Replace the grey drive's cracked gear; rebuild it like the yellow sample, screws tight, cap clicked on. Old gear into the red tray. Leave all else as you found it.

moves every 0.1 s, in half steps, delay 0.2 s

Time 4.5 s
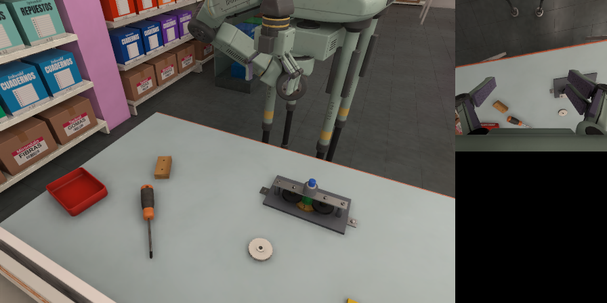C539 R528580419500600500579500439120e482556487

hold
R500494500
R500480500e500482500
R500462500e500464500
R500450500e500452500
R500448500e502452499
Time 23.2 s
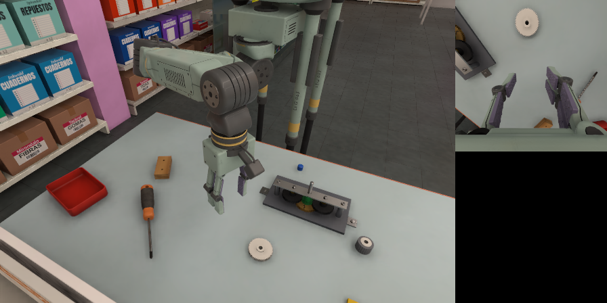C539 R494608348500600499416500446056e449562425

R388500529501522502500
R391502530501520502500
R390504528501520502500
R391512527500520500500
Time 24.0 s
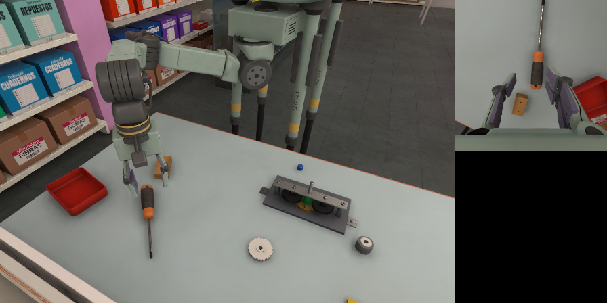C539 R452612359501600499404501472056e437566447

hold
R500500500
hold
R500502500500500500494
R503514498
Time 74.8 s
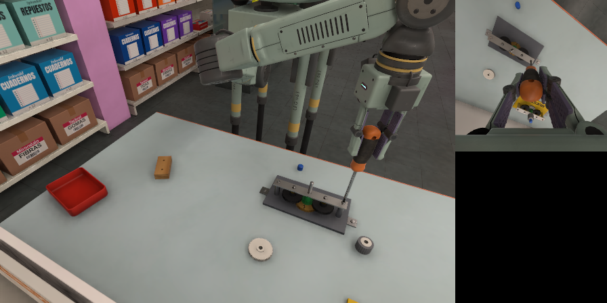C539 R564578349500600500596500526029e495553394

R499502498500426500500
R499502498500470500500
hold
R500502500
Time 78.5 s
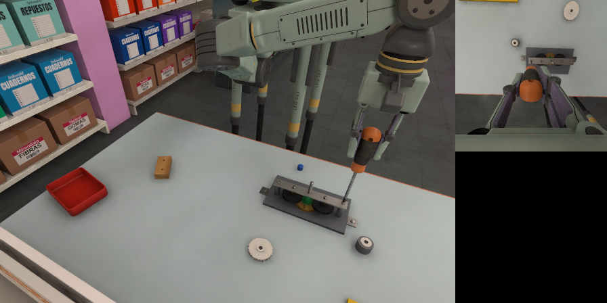C539 R564578348500600499403500524029e495549396

R503502501501376502500
R503502501500378500500
R501502502502378499500e497502499
R501502502502378499500
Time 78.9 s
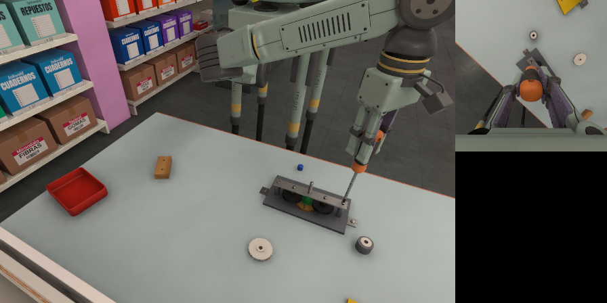C539 R565578348500600499420499440029e496554393

R501502502500378500500e499506498
R500502500500374500500e499496503
R498502501500376500500
R498502501500376500500e497498502
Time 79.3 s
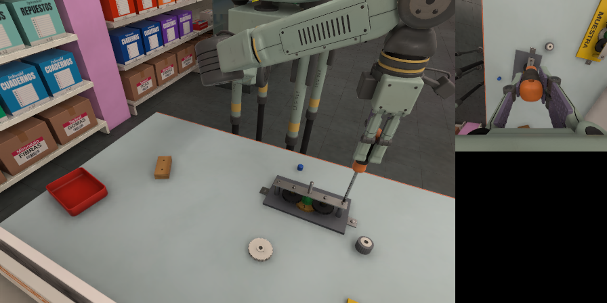C539 R565578348500600499495499400029e496554393

R498502501501378502500e498498501
R498502501501376502500
R498502501500374500500e498498501
R498502501500376500500
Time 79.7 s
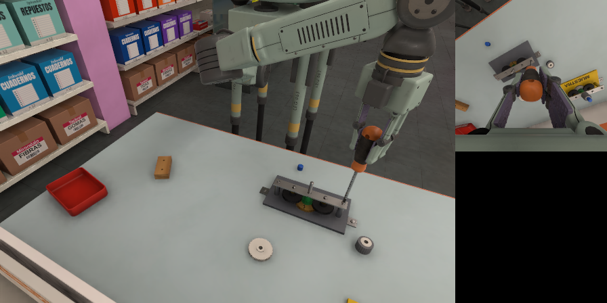C539 R565578349500600500574500433029e495554393

R497502499500376500500e498498501
R497502499501374502500e499496503
R497502499501374502500
R499502498500384500500
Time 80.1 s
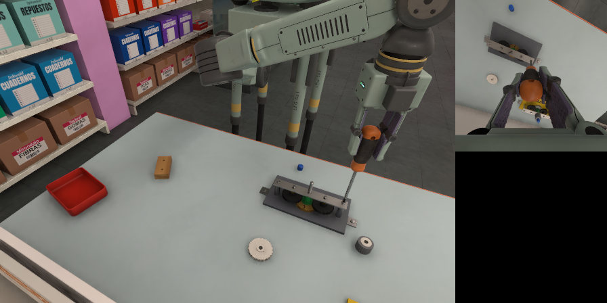C539 R564578349500600500599500515029e495553393

R499502498500426500500
R500502500500470500500
hold
hold
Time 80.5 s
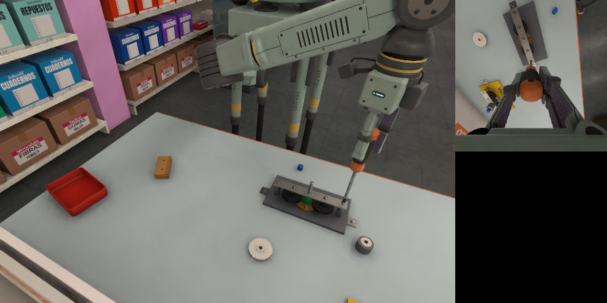C539 R564578349500600500569500572029e495556392

R500494500
R500486500500504500500
R497486499500518500500
R494490502500538500500
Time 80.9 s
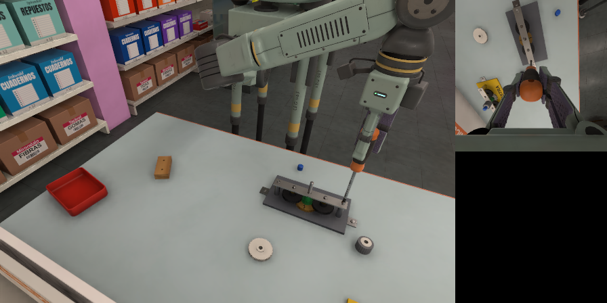C539 R564577349500600500568500573029e496555392

R489492502500564500500
R485490503500586500500
R479492501500602500500
R478494502500608500500
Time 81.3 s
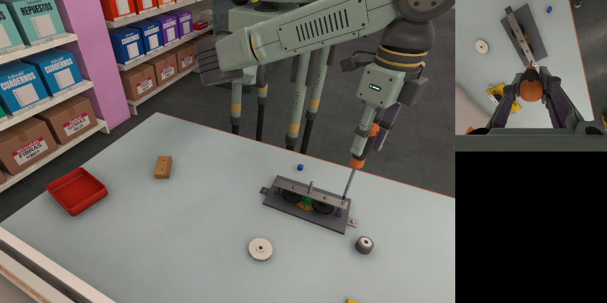C539 R562575349500600500589500546029e494552394

R476496504500612500500
R478496502500612500500
R476496504500608500500
R476496504500610500500e479466530
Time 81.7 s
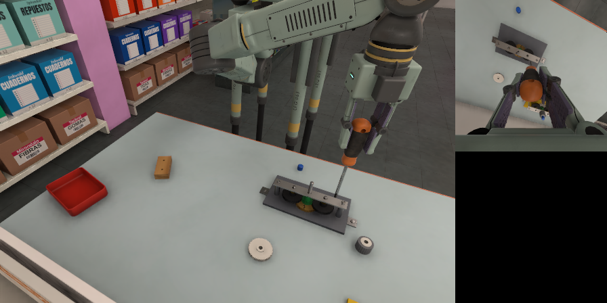C539 R558574349500600500596500471029e490547399

R476496504499610498500e479480523
R476498504499610498500e481492515
R477500505500612500500e479504509
R478498507500610500500e482498509
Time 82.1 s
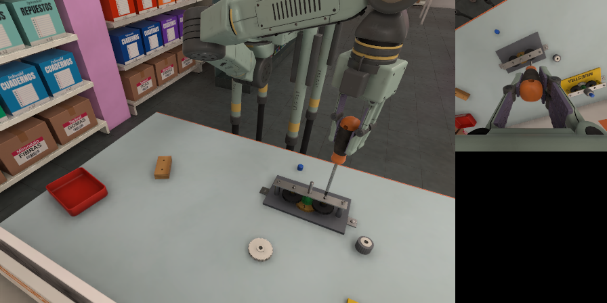C539 R553573350501600500547499412029e486543403

R477498508500610500500e481494515
R477498508500610500500e481498515
R477498508500608500500e483498514
R478500510500610500500e480502510
